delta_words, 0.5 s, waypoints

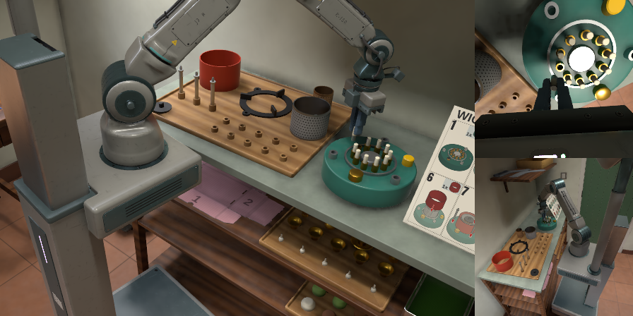R 339 644 1038, -1 100 0, 40 0 -92, 9. Base. Camera 786, 3 59 81, 100 -4 0

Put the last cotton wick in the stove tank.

R right 17 down 5 near 8 tipaway 0 close 3 B500500500
